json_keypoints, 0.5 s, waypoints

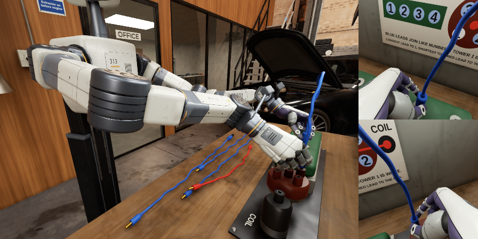R 745 -83 955, 59 39 -71, 56 -83 2, 4, tips 15 33 124, 16 58 125, 7 46 62, -10 43 55, -22 42 51. L 810 127 946, 18 -68 -71, -97 -25 -1, 5, tips 15 -33 124, 15 -61 125, 7 -45 63, -10 -43 56, -22 -42 51. Base. Camera 582 -568 1202, -34 89 -30, 94 35 -3
{"right": {"points": [673.8, -129.2, 1039.8, 738.1, -73.2, 954.5, 751.4, -92.8, 955.0], "thumb": [15.3, 33.3, 124.0], "index": [15.9, 58.3, 124.5], "middle": [6.7, 45.6, 61.9], "ring": [-9.8, 43.5, 55.3], "little": [-22.1, 42.4, 50.9]}, "left": {"points": [788.0, 208.1, 1031.3, 797.5, 123.7, 945.6, 822.1, 130.1, 945.8], "thumb": [15.2, -32.6, 123.7], "index": [15.4, -61.3, 124.9], "middle": [6.5, -44.8, 62.8], "ring": [-9.7, -42.8, 55.6], "little": [-21.7, -41.7, 51.2]}, "base": [0.0, 0.0, 0.000]}

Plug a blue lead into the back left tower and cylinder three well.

{"right": {"points": [675.9, -128.5, 1015.4, 740.6, -74.2, 929.5, 752.0, -90.8, 929.9], "thumb": [17.2, 61.5, 111.6], "index": [21.6, 30.6, 110.8], "middle": [6.6, 45.7, 62.0], "ring": [-10.1, 43.2, 55.7], "little": [-21.6, 41.9, 50.6]}, "left": {"points": [789.3, 208.0, 990.9, 800.5, 124.5, 904.8, 819.9, 129.5, 904.8], "thumb": [19.7, -61.8, 111.5], "index": [20.4, -34.4, 112.0], "middle": [6.5, -44.8, 62.9], "ring": [-9.9, -43.0, 55.2], "little": [-21.0, -40.8, 51.9]}, "base": [0.0, -0.1, 0.000]}
